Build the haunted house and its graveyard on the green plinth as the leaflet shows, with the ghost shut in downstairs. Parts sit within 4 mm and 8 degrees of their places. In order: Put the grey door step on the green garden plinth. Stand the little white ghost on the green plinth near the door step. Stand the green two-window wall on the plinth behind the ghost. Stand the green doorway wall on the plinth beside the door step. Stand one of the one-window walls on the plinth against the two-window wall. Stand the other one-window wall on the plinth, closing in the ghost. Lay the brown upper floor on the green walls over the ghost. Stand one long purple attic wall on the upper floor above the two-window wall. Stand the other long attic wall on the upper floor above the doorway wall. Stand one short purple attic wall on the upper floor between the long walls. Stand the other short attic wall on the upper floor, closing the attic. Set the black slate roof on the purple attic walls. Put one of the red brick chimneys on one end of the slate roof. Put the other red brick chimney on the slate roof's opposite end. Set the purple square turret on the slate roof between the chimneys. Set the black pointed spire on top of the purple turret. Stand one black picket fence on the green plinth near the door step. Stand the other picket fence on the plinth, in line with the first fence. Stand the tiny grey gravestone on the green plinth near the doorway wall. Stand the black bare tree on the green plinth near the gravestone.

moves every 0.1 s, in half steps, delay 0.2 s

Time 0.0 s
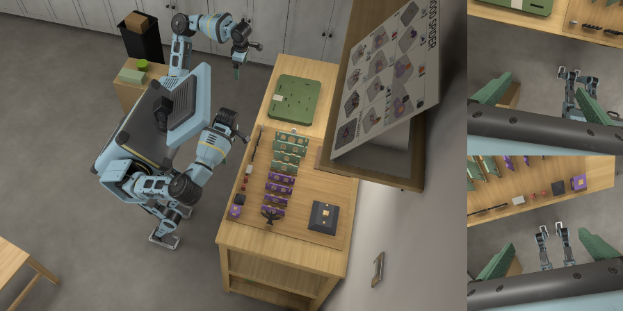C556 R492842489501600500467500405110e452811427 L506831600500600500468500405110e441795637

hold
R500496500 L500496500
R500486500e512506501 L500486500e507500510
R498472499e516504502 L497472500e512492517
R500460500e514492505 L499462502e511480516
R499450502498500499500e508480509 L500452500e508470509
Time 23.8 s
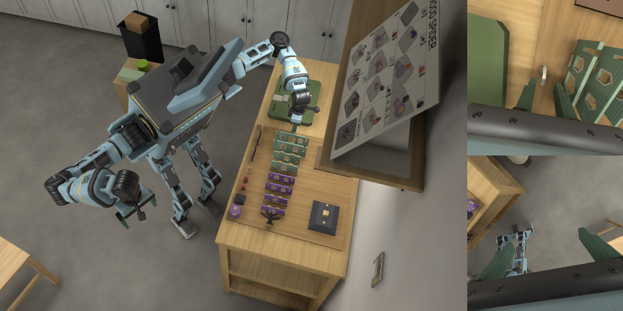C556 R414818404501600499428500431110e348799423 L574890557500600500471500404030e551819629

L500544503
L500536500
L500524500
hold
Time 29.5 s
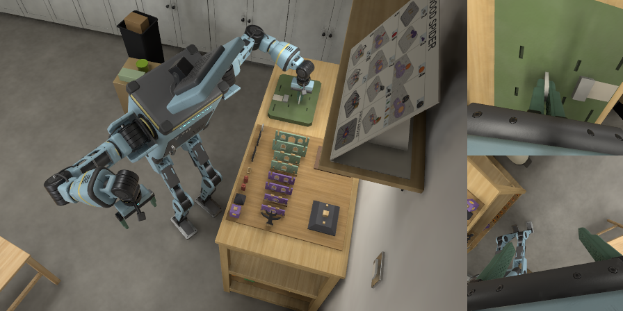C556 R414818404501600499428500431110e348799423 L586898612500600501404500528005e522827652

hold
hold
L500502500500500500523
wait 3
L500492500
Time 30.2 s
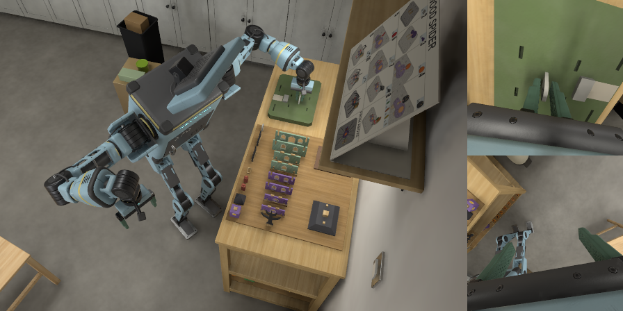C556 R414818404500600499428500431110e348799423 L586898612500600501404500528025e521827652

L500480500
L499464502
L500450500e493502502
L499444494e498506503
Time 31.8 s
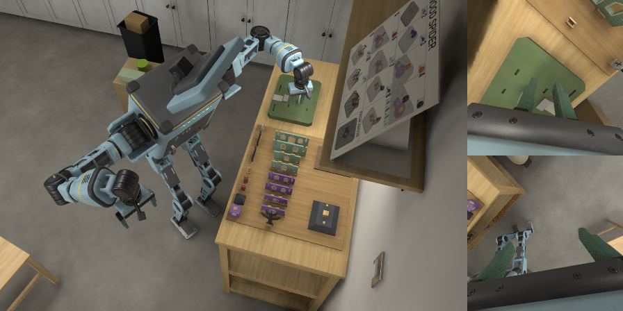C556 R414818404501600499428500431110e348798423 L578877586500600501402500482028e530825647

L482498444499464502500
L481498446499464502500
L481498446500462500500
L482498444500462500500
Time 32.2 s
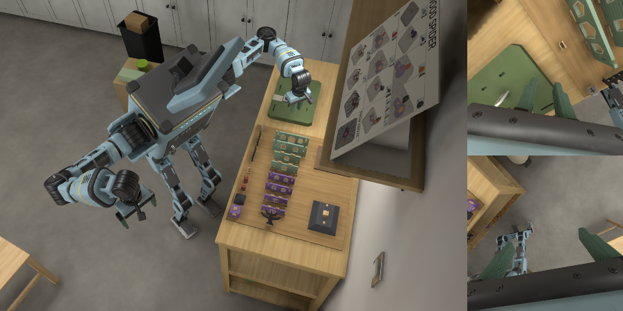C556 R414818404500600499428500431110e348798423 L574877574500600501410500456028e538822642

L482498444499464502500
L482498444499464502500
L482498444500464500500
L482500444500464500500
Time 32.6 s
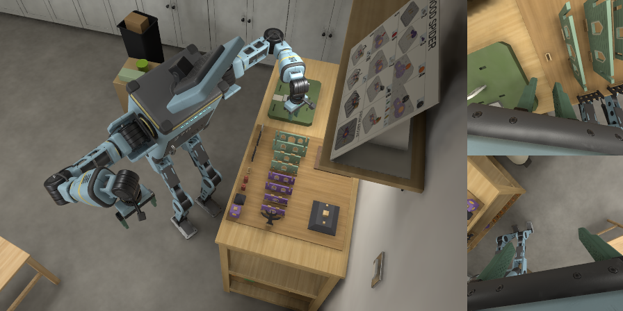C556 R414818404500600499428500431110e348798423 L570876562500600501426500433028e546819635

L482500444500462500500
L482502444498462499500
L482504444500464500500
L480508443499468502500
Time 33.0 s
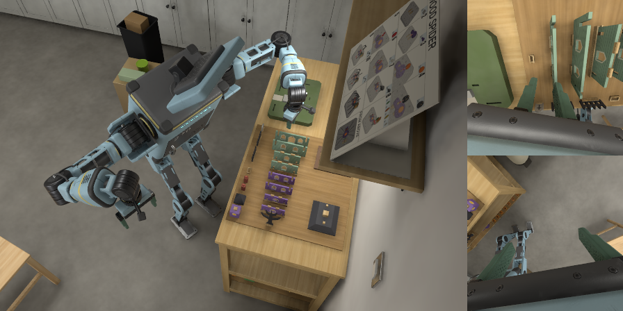C556 R414818404500600499428500431110e348798423 L566876549500600501447501415028e554816625

L480514440499474502500e530486443
L483520452500484500500e524486451
L491524471
L497522488500498500500
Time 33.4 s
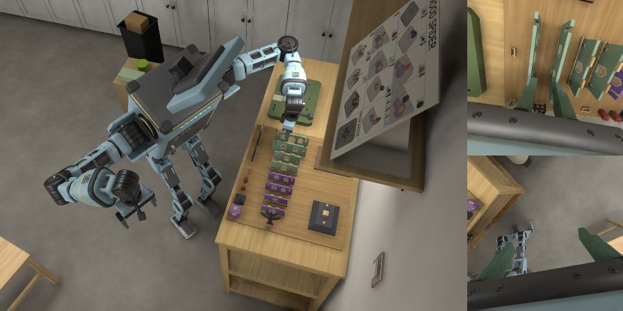C556 R414818404500600499428500431110e348798423 L562878537499600500469500405028e561814613

hold
hold
hold
hold
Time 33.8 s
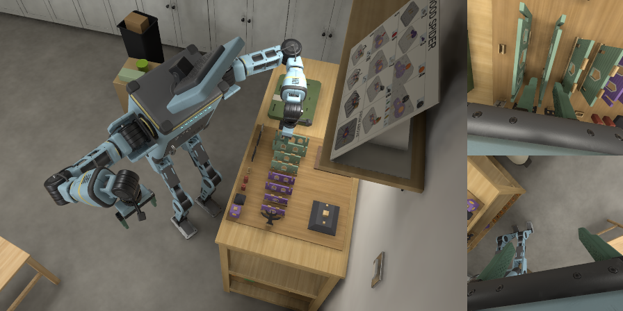C556 R414818404500600499428500431110e348798423 L561882532500600501472501404028e563813608

L498514499
L497528500
L497538500
L498544499
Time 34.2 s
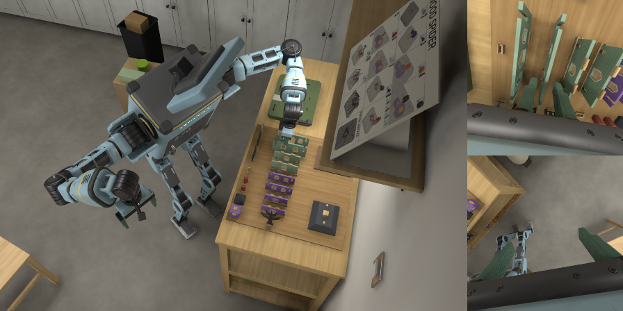C556 R414818404501600499428500431110e348798423 L560884532500600501472500404028e563814608

L498540499
L500530500
L500516500
L500506500
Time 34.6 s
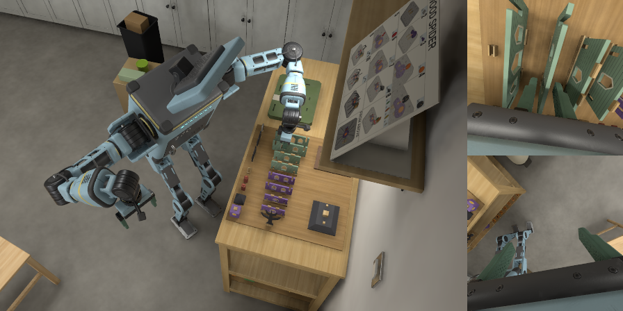C556 R414818404500600499428500431110e348798423 L560893532500600501472501404028e564816606

hold
L499500502500500497472
hold
L500500500500500500500
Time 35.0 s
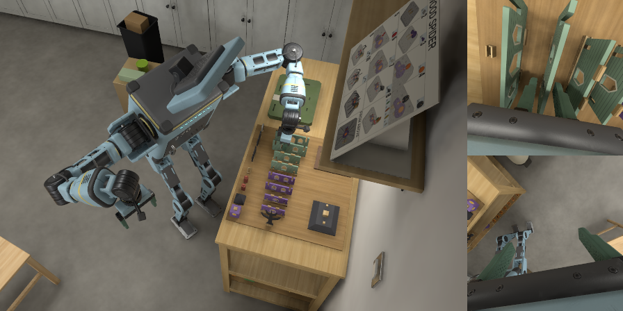C556 R414818404501600499428500431110e348798423 L560894532500600501472501404028e564817606

hold
hold
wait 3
L502488501
L502472501
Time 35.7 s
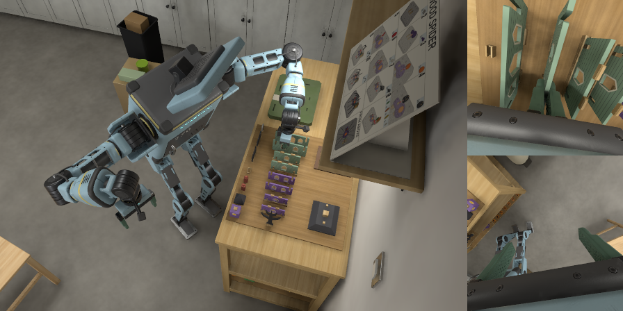C556 R414818404501600499428500431110e348798423 L560894532501600500471501404006e564817606

L502454501
L503440502
L508424509e492476514
L516412515500504500500
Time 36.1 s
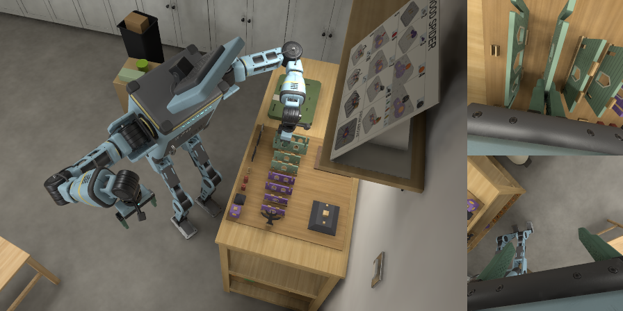C556 R414818404501600499428500431110e348798423 L560889532501600500472500404006e563816608

L527418525500512500500
L537436537500522500500
L545458543500530500500
L548476546501534498500
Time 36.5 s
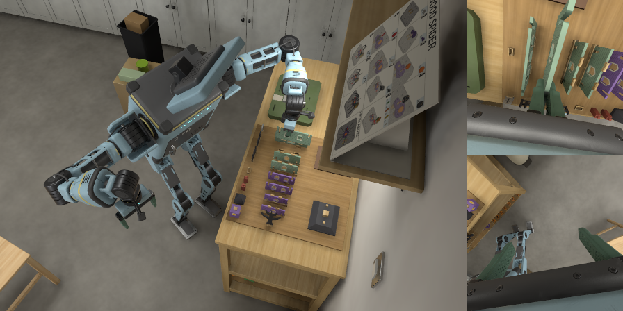C556 R414818404501600499428500431110e348798423 L564871536501600500468500405006e561812613

L549492549501536498500
L549502549501536498500
L549510551500538500500
L548512553500538500500
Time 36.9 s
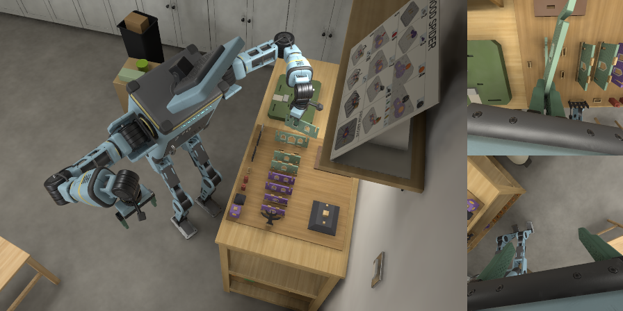C556 R414818404501600499428500431110e348798423 L574865546501600500446500416006e556813622

L544514555501536498500
L541514555501536498500
L537514557500538500500
L535514561500538500500
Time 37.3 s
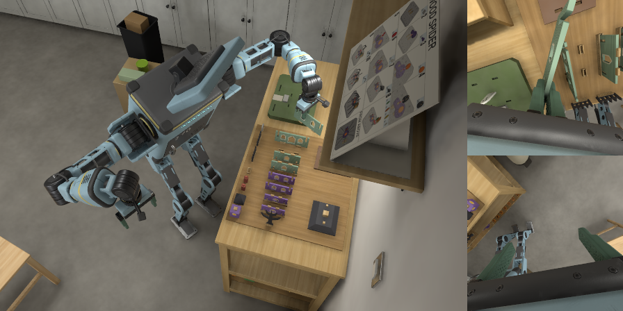C556 R414818404501600499428500431110e348798423 L584867558500600500425500434006e552816628

L531514563501536498500
L528514563501536498500e474516525
L524514565500538500500e472518524
L521512565500538500500e471516526
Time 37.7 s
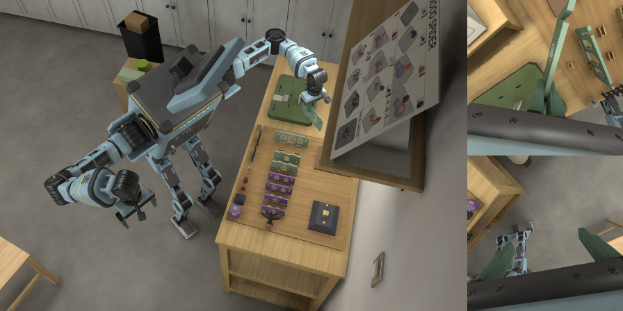C556 R414818404501600499428500431110e348798423 L591870571500600500409500458006e547818634

L518510566500536500500e471512526
L514514568500536500500
L510516570501538498500
L510516570501538498500
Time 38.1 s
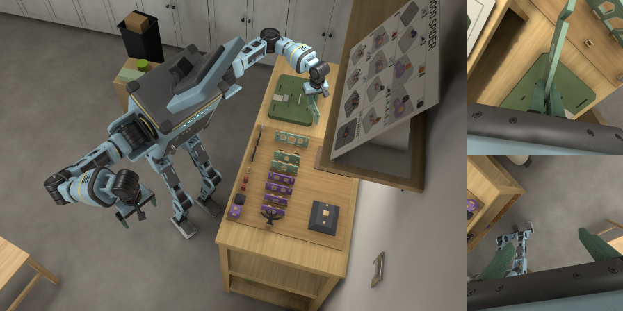C556 R414818404501600499428500431110e348798423 L596873585500600500401500484006e541822640

L510516570500538500500
L510520570500536500500
L510528567501528498500e478512513
L509534562501518498500e478512513
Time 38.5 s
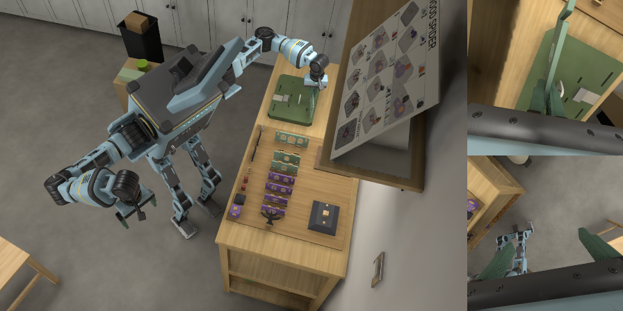C556 R414818404501600499428500431110e348798423 L598877601499600500401500513006e534824645

L505534541500510500500e487506508
L502530521e496504502
L501516506
hold
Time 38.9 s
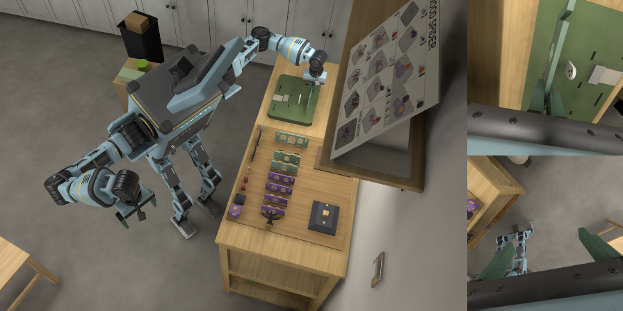C556 R414818404501600499428500431110e348798423 L599884613500600500404500528006e530826647

L500500500
hold
hold
L498504499
L498510499
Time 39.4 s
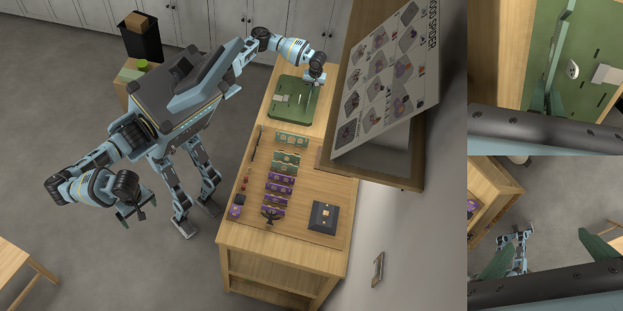C556 R414818404501600499428500431110e348798423 L600886614500600500404500528006e530826647

L500514500498500499500
L500512500
L500512500
L500514500
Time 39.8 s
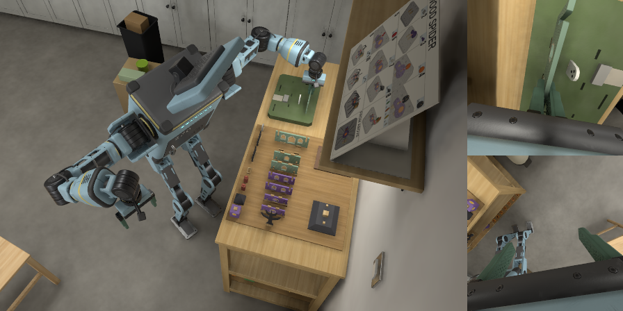C556 R414818404501600499428500431110e348798423 L599888614500600500404500528006e530826647

L500514500
L500514500
L500510500
hold
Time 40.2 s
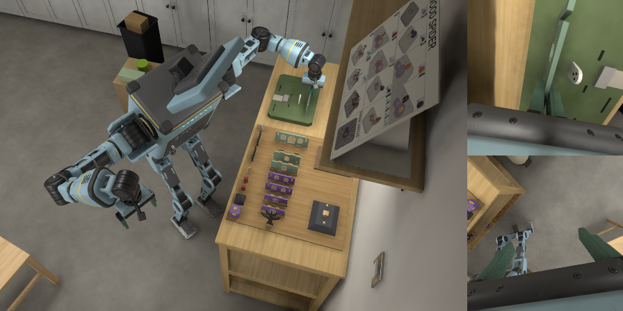C556 R414818404501600499428500431110e348798423 L599891614500600499404500528006e530826647

hold
L499504502
hold
hold
L500500500
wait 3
L500500500500500500522
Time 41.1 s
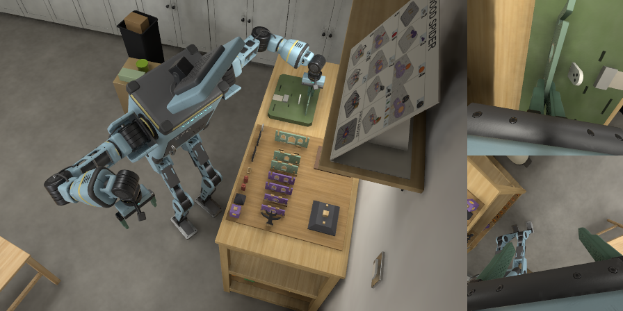C556 R414818404500600499428500431110e348798423 L599891614500600500404500528006e530826647

hold
hold
hold
hold
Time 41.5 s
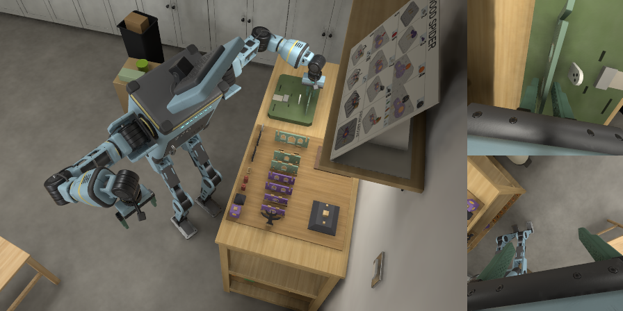C556 R414818404501600499428500431110e348798423 L599891614500600500404500528028e530826647

L500492500
L500480500
L500462500
L500450500
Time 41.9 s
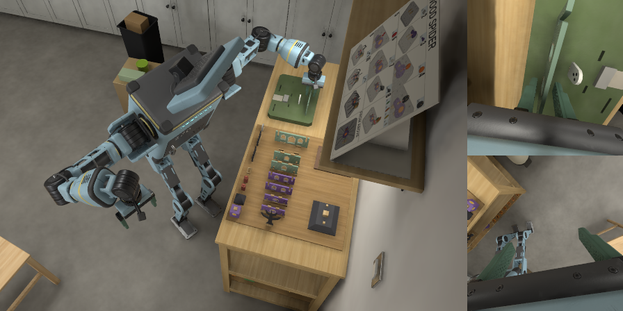C556 R414818404501600499428500431110e348798423 L599890614500600500404500528028e530826647

L496448492
L490452483
L481462466502490501500e501504498
L474474451502478501500
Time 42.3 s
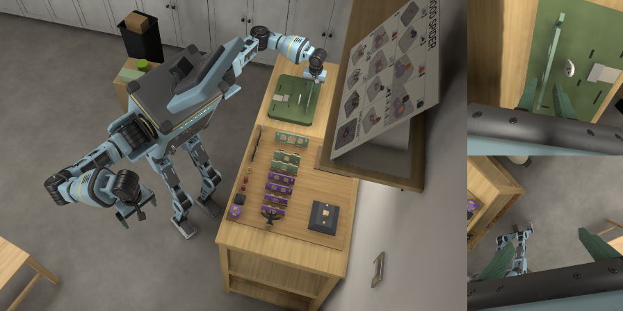C556 R414818404501600499428500431110e348798423 L599880613500600499404500528028e529825648

L473484445499470502500
L474490448499466502500
L474494451500464500500
L476498452500464500500
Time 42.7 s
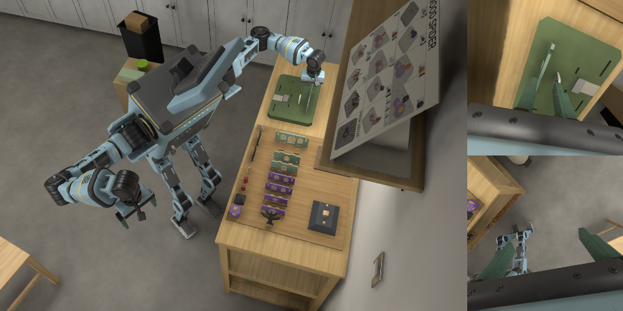C556 R414818404501600499428500431110e348799423 L594874603500600500401500511028e530825647

L475500454499464502500
L475500454499464502500e513502490
Re498494503 L476500452499464502500e514504491
L476500452500464500503
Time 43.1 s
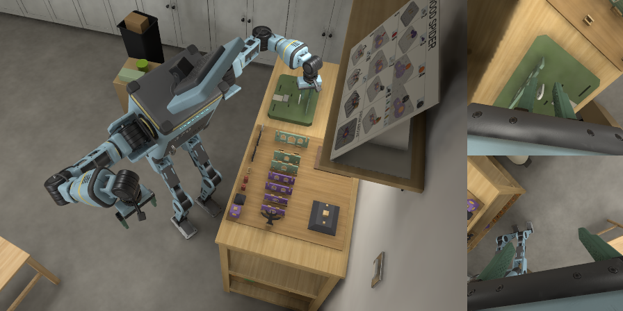C556 R414818404500600499428500431110e348799423 L588874592500600500401500484028e532824646

L475502454500464500500
L473504453499464502500
L473502453499464502500
L475502454500464500500
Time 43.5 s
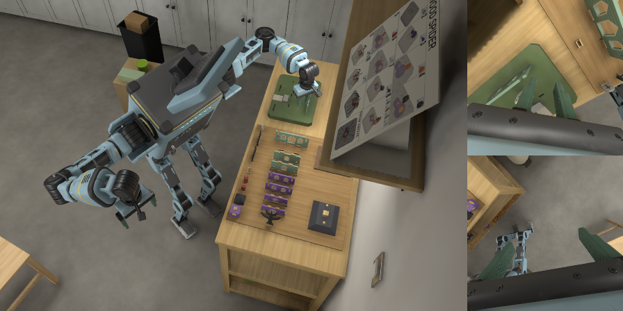C556 R414818404501600499428500431110e348798424 L583874582500600500409500458031e536823644

L476502452500462500500
L476502452499464502500
L475502454499464502500
L475502454500464500500
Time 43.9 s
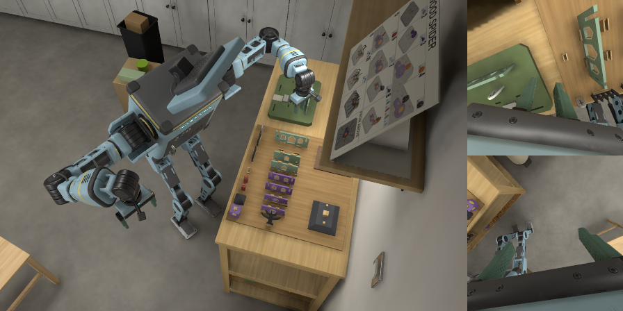C556 R414818404500600499428500431110e348798424 L577875571500600500424500435031e540821640

L476504452500464500500
L476504452499464502500
L475506454500464503500
L475508454500464500500
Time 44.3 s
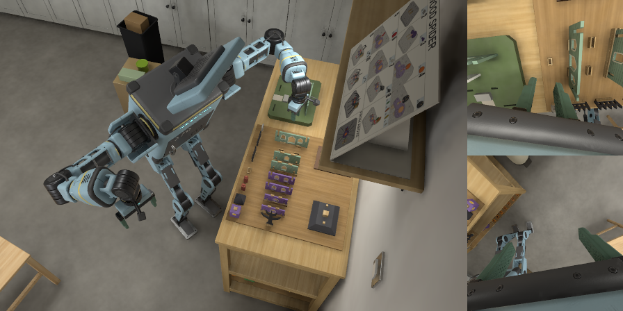C556 R414818404500600499428500431110e348798424 L572875561500600500445500417031e546819635

L474514451500468500500
L473522450499474502500
L479526462499484502500
L488526479e515494479
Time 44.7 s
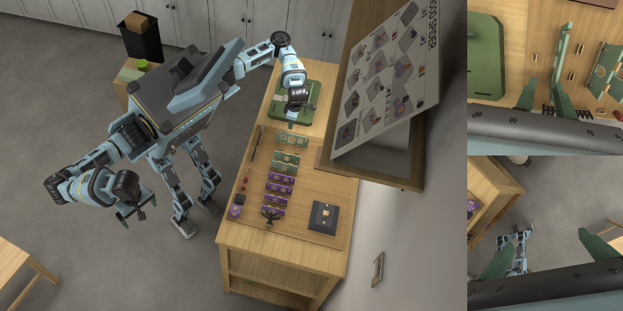C556 R414818404500600499428500431110e348798424 L567878550500600500467500406031e552817627

L496518492500500500500e507494490
hold
hold
hold
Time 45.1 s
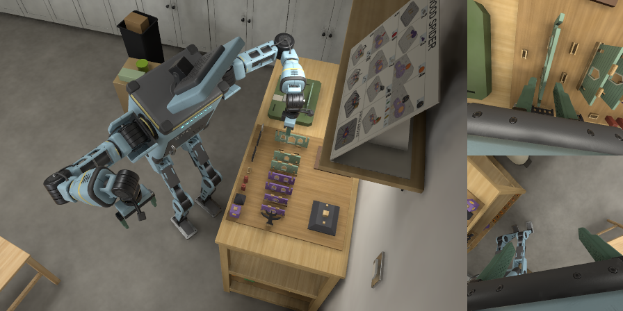C556 R414818404501600499428500431110e348798424 L564882546500600500471500404031e556816622

L499512502
L499526502
L502540501
L500546500501500498500
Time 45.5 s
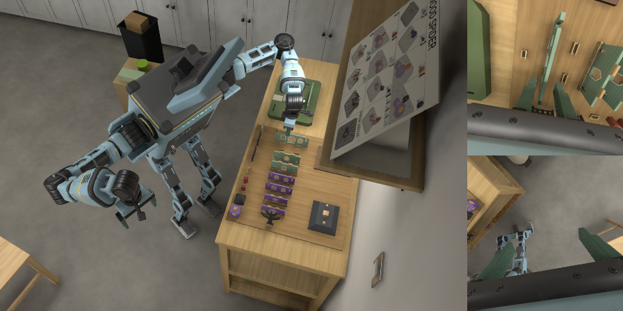C556 R414818404501600499428500431110e348798424 L564884546500600500471500404031e556816622

L499540502
L500528500
L500516500
hold
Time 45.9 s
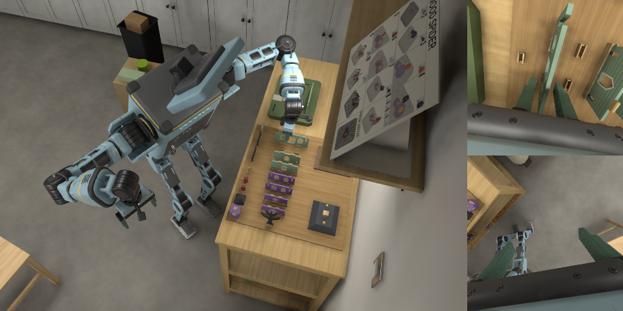C556 R414818404501600499428500431110e348798424 L564893546501600501471501404031e557818620

hold
L500500500500500500469
hold
hold
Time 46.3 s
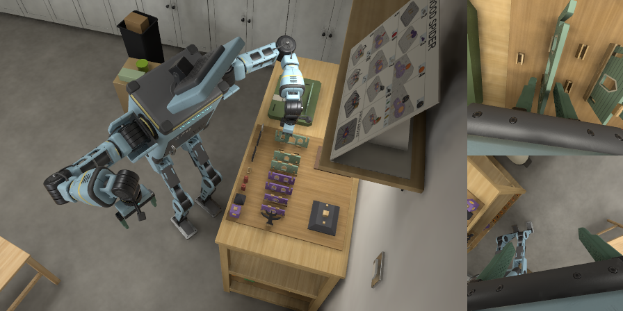C556 R414818404501600499428500431110e348798424 L564894546501600501471501404029e557818620

hold
hold
hold
L500488500
L500474503
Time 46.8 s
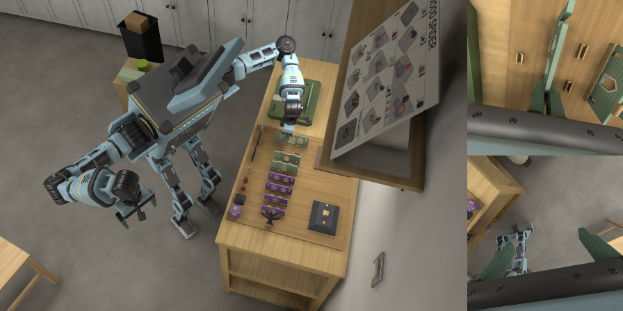C556 R414818404501600499428500431110e348798424 L564894546501600500471501404006e557818620

L502460507
L502456517
L505460536500508500500
L509466552500518500500
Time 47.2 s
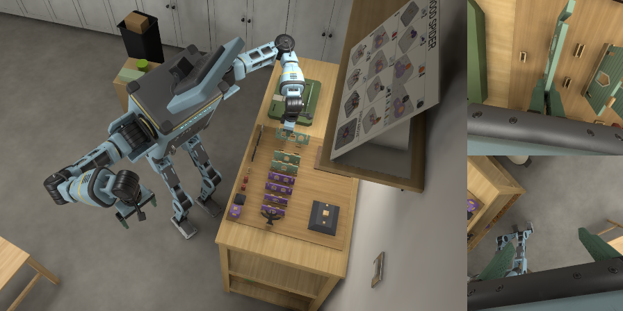C556 R414818404501600499428500431110e348798424 L565888547501600500471500404006e556817622

L510476557500528500500
L508486553500534500500
L509492552500536500500
L509494552501538498500e457518538
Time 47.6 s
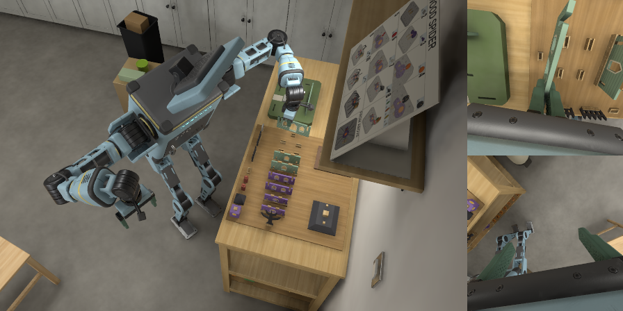C556 R414818404501600499428500431110e348798424 L566881558500600500457500410006e549819632

L508494553501538498500
L508496553500536500500
L508498553500536500500
L509498552500538500500
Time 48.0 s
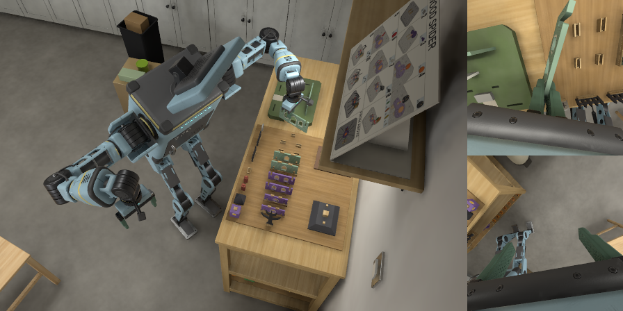C556 R414818404501600499428500431110e348798424 L568880570501600500433500426006e540822641

L509498552501538498500
L508498553501536498500
L508498553500536500500e459512522
L509498552500536500500e463514520
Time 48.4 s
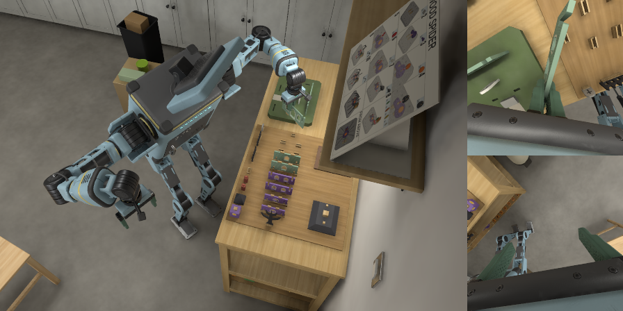C556 R414818404501600499428500431110e348798424 L570880581500600500415500447006e531824647

L509498552501536498500e464510518
L509498554501538498500e464506515
L509500554500538500500e468502513
L508502553500536500500e468502513
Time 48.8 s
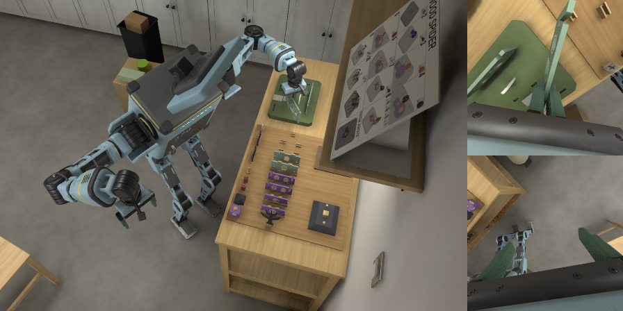C556 R414818404501600499428500431110e348798424 L571879593500600500404500472006e522826652

L509500552500536500500e468504513
L509502552501538498500e473500510
L508504553501538498500e474502508
L508506553500536500500
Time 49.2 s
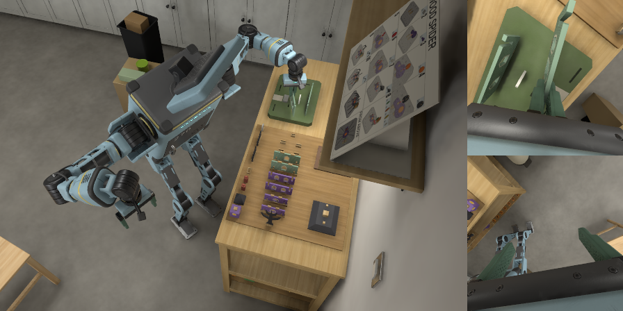C556 R414818404501600499428500431110e348798424 L573880605500600499400500500006e515827655

L510512557500530500500
L509518554501524498500
L506522539
L502524521500504500500
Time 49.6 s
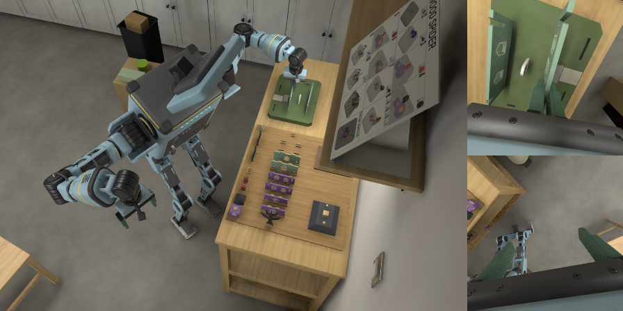C556 R414818404501600499428500431110e348798424 L575882617500600499403500525006e509827657

L501516508e498510499
Le501508498
L500500500
hold
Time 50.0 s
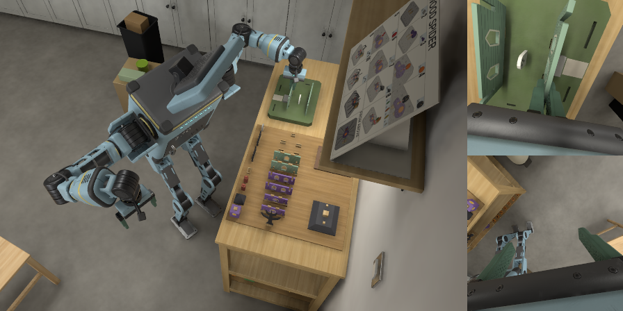C556 R414818404500600499428500431110e348798424 L575886621500600500404500528006e507828657

hold
hold
L500506500
L500512503
L500514503
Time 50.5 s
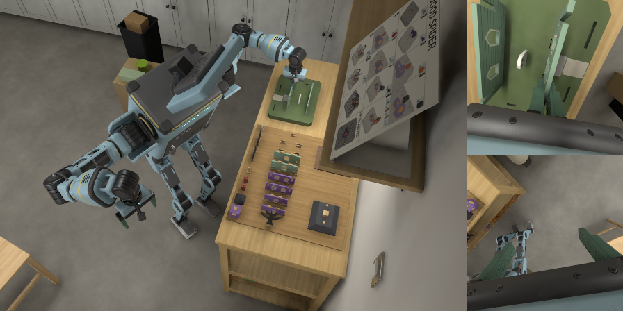C556 R414818404500600499428500431110e348798424 L575886621500600500404500528006e507828657

L500514500
L500514500
L500514500
L500514500
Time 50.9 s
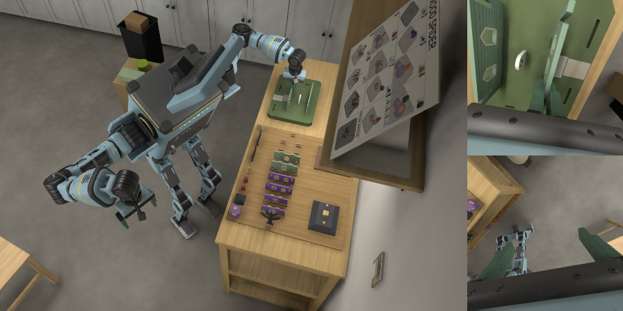C556 R414818404501600499428500431110e348798424 L575889621500600500404500528006e507828657

L500514500
L500510500
hold
hold
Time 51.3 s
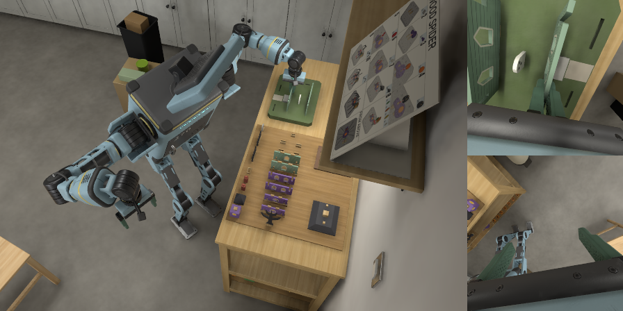C556 R414818404501600499428500431110e348798424 L576892621500600500404500528006e507828657

L500504500
hold
hold
L500500500
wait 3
L500500500500500500522
hold
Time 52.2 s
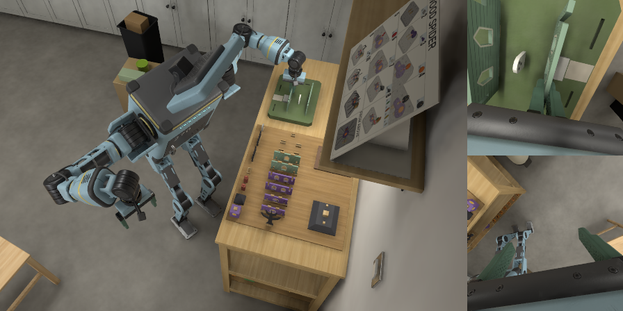C556 R414818404501600499428500431110e348798424 L576892621500600500404500528006e507828657

hold
hold
L500496500
L500486500
